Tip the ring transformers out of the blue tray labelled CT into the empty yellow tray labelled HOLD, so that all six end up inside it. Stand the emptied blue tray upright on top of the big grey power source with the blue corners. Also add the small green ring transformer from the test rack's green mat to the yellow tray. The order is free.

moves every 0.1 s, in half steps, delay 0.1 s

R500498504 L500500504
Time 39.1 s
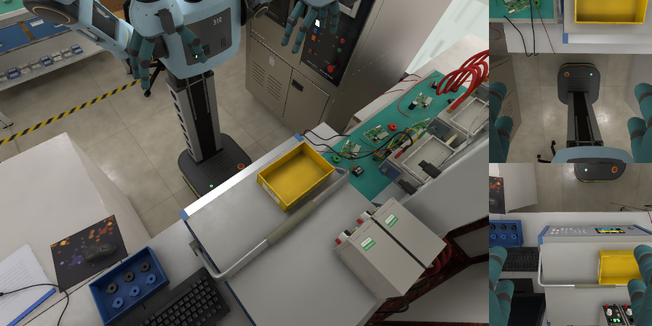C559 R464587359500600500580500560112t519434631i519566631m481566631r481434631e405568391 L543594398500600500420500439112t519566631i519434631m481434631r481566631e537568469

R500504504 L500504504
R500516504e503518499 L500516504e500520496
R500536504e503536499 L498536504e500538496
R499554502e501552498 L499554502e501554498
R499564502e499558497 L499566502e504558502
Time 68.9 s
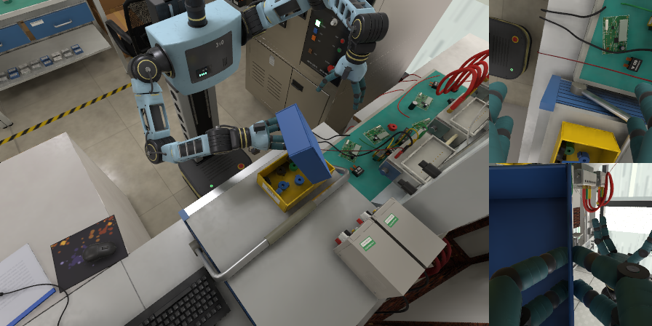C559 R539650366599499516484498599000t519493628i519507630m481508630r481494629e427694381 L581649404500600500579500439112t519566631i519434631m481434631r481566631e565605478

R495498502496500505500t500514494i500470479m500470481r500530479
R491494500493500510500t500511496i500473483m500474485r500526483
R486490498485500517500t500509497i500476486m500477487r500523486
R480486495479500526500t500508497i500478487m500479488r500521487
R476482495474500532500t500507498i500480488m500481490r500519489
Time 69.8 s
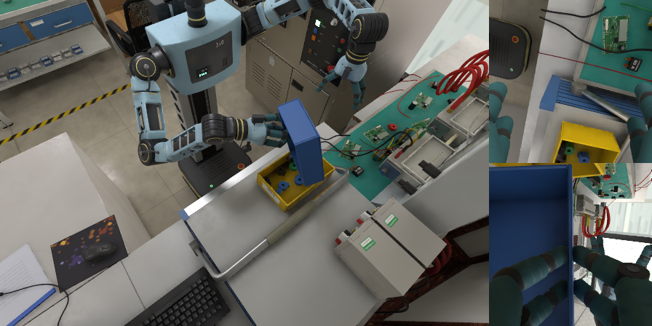C559 R535648365596524514483511598000t519493630i519507631m481508631r481494630e425684372 L581649404500600500579500439112t519566631i519434631m481434631r481566631e565605478

R457484478470500541500
R447490471470500541500
R438492463470500541500
R433496458468500540500t500505498i500484491r500516492
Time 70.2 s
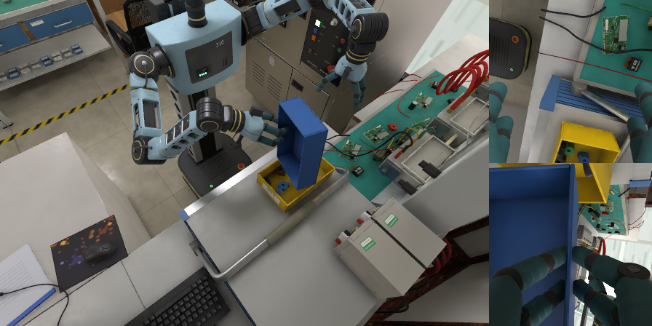C559 R529646361588546508479523595000t519492630i519507630m481508631r481493630e425673366 L581649404500600500579500439112t519566631i519434631m481434631r481566631e565605478

R431496455469500539500m500485492
R430498452469500539500
R430498452468500540500
R430498452468500540500
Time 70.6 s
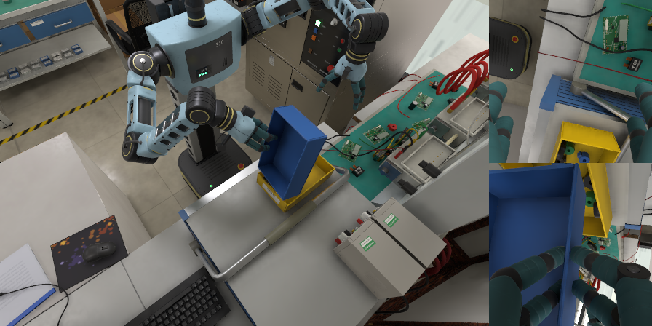C559 R518646354576564499473533590000t519491630i519507630m481507630r481492630e422664362 L581649404500600500579500439112t519566631i519434631m481434631r481566631e565605478

R430500452470500541500i500485493m500486494
R432504456470500541500
R434512456470500541500
R440522459472500542500e480462495
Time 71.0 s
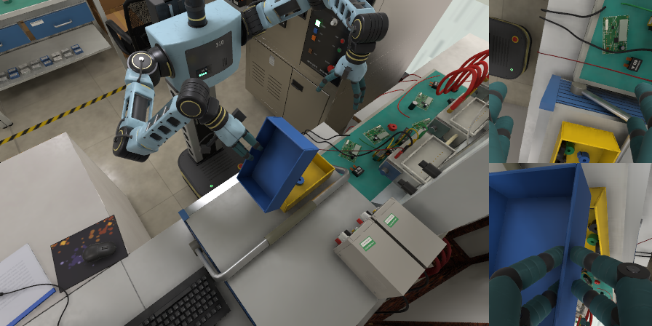C559 R507647346561578487465541584000t519491630i519507630m481508631r481492631e419656360 L581649404500600500579500439112t519566631i519434631m481434631r481566631e565605478

R443532461474500543500e473460496
R447540462475500544500e475458497
R449544463475500544500e477458498
R449546463475500544500e476464500
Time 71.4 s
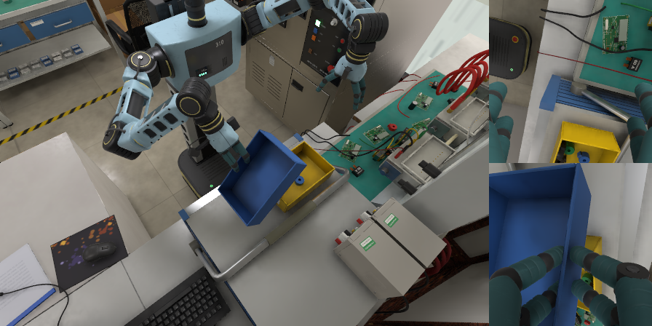C559 R498652339542587475455544578000t519490631i519506630m481508631r481492631e415650360 L581649404500600500579500439112t519566631i519434631m481434631r481566631e565605478

R451546464475500544500e485470500
R454548466475500544500e489476499
R459548470477500545500e501480498
R469550477477502545500e512478499 Le500498496
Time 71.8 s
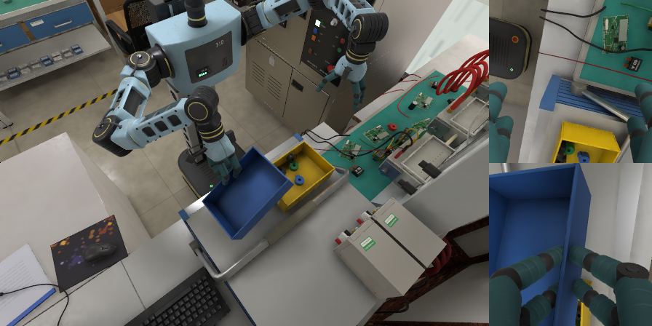C559 R490659333520591464444541572000t519490631i519506630m481508631r481492631e411645360 L581649404500600500579500439112t519566631i519434631m481434631r481566631e565605478

R478552485477502545500t500508497i500487493m500486493e521478498
R488552492477502545500e531474499
R494550495479502541500e536476499
R495540497482502534500e533478500
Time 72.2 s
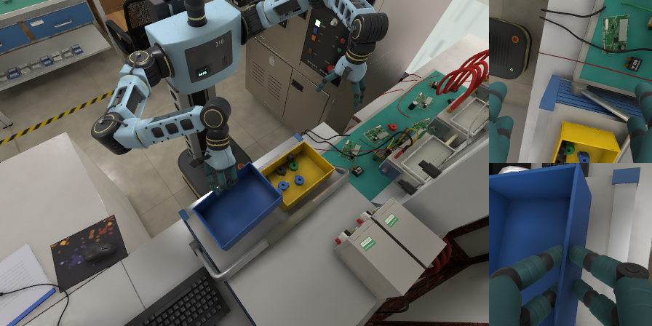C559 R485668329498588453436535568000t519490631i519506630m481508631r481492631e413642360 L581649404500600500579500439112t519566631i519434631m481434631r481566631e565604478

R496528498486502525500e529484500
R497516501491502514500e520488500
Re513498500
hold
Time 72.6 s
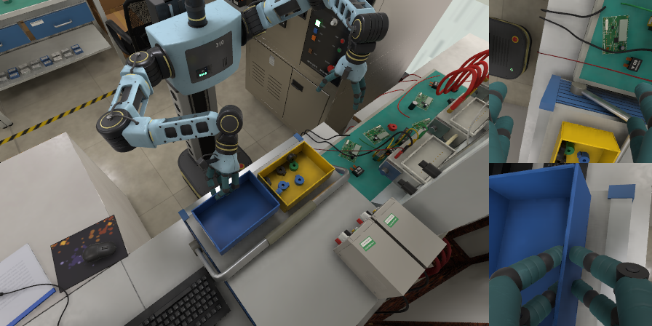C559 R485673328484583446431530566000t519490631i519506630m481508631r481492631e418639360 L581649404500600500579500439112t519566631i519434631m481434631r481566631e564605478

hold
hold
hold
R498508504496500498500
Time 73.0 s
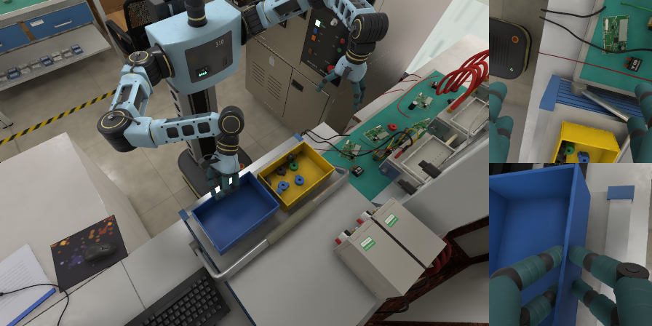C559 R485674328483582446431529566000t519490631i519506630m481508631r481492631e418639360 L581649404500600500579500439112t519566631i519434631m481434631r481566631e565604478

R498520504495500496500
R497532503494500495500
R497536503
R497532503
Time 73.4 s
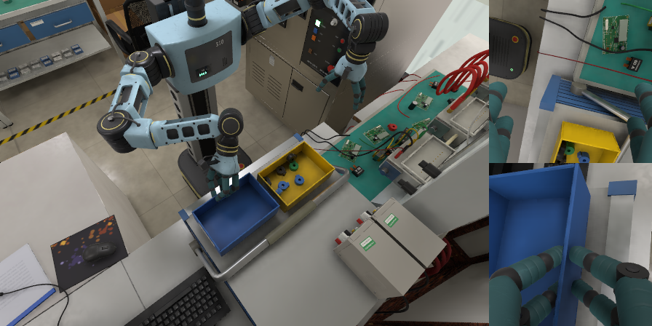C559 R485677328484581444432532566000t519490631i519506630m481508631r481492631e417640360 L581649404500600500579500439112t519566631i519434631m481434631r481566631e565604478

R498524504
R498514504499500497500
hold
Ri500488494r500518490
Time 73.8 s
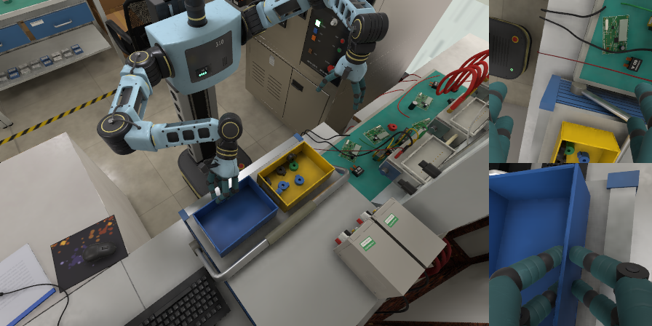C559 R484681328485581444432533566000t519490631i519506630m481508631r481492631e416642359 L581649404500600500579500439112t519566631i519434631m481434631r481566631e565604478

hold
R499498502
hold
Rt500506497i500491496m500490495r500513493
Rt500502499i500497499m500496499r500505498
Rt500499500i500501500m500501500r500499500
Rt500497500i500503500m500503500r500497500
R499500502t500495500i500505500m500505500r500495500
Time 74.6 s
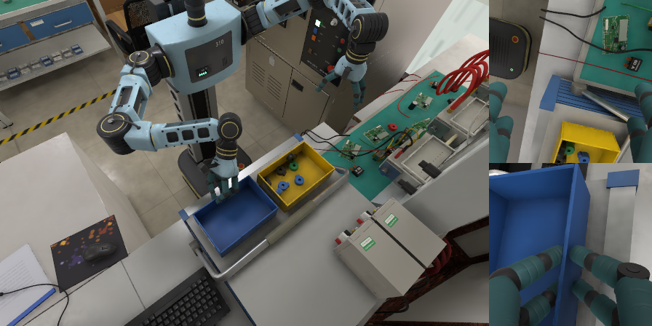C559 R484681328485581443432533565003t519488631i519508631m481509631r481490631e416642359 L581649404500600500579500439112t519566631i519434631m481434631r481566631e565604478

Rt500494500i500508500m500507500r500494500
Rt500497500
hold
R499496502t500498500i500505500m500504500r500496500
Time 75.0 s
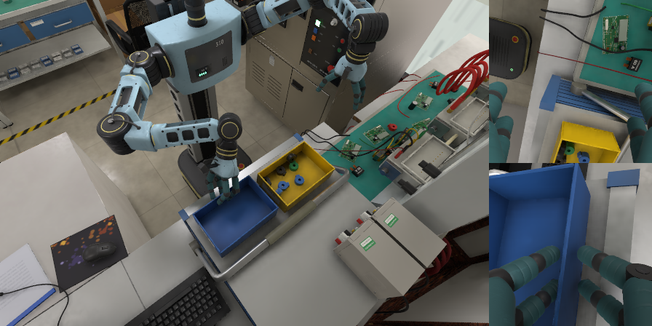C559 R484681328485581443432533565015t519483631i519515630m481515631r481485631e416642359 L581649404500600500579500439112t519566631i519434631m481434631r481566631e565604478

R499486502
R497472503t500496500i500505500m500505500r500495500
R491452505e499472502
R482432510t500496500i500505500m500505500r500495500e491450505
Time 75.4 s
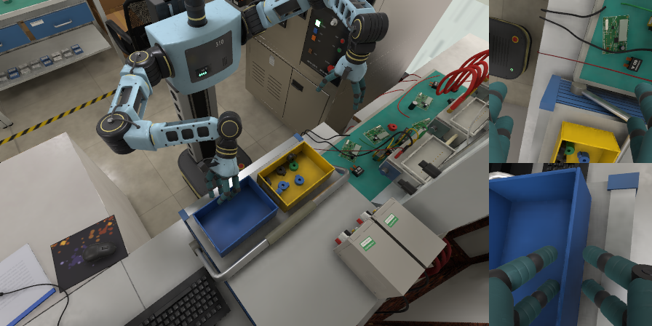C559 R484679328485581443432534565023t519480631i519520631m481520631r481480631e416642359 L581649404500600500579500439112t519566631i519434631m481434631r481566631e565604478

R468412516t500497500m500503500r500497500e473430510
R451402526t500496500i500504500m500504500r500496500e459418516
R431400534e440416525
R418404539e428420533
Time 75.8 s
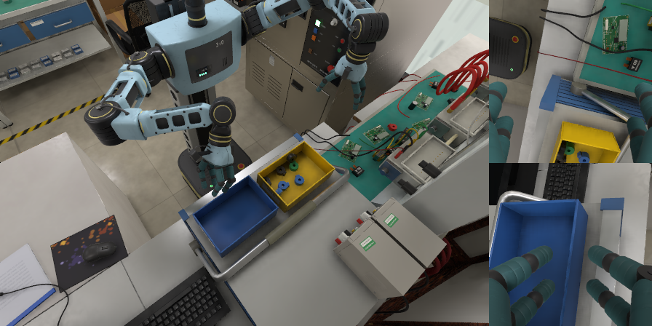C559 R480666331486581443432534565032t519476631i519524631m481524631r481476631e412633361 L581649404500600500579501439112t519566631i519434631m481434631r481566631e564605478

R415414540e426430536
R421424538e432444537
R436442530e446462530
R454458523e463474523
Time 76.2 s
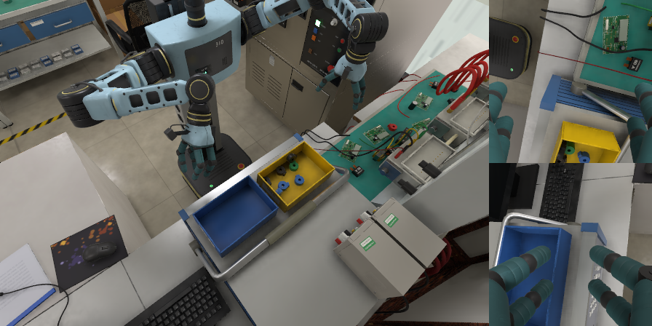C559 R467653336486581443432534565034t519475631i519525631m481525631r481475631e401621366 L581649404500600500579501439112t519566631i519434631m481434631r481566631e564605478

R474476514e481484513
R487488509501500503500
hold
R497498503
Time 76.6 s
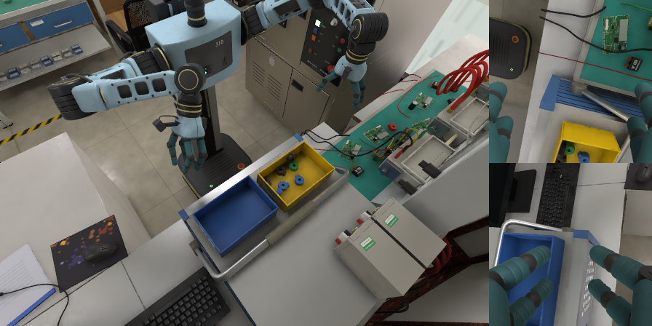C559 R463649338486581443432534565034t519475631i519525631m481525631r481475631e396618369 L581649404500600500579500439112t519566631i519434631m481434631r481566631e565605478

hold
hold
hold
hold
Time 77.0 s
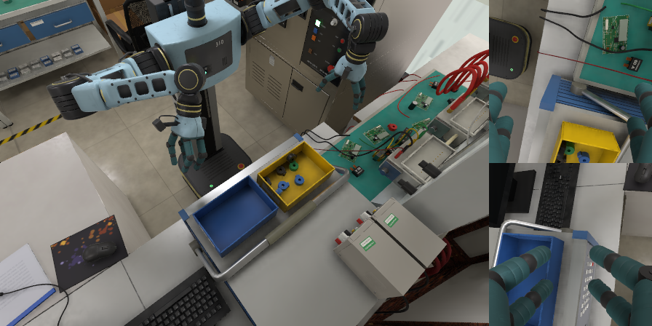C559 R463649338485581443432533565034t519475631i519525631m481525631r481475631e395618369 L581649404500600500579500439112t519566631i519434631m481434631r481566631e565605478

hold
hold
hold
hold
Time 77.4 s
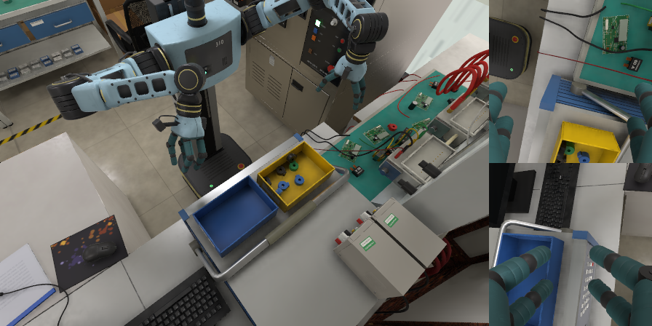C559 R463649338485581443432533565034t519475631i519525631m481525631r481475631e395618369 L581649404500600500579500439112t519566631i519434631m481434631r481566631e565605478

done
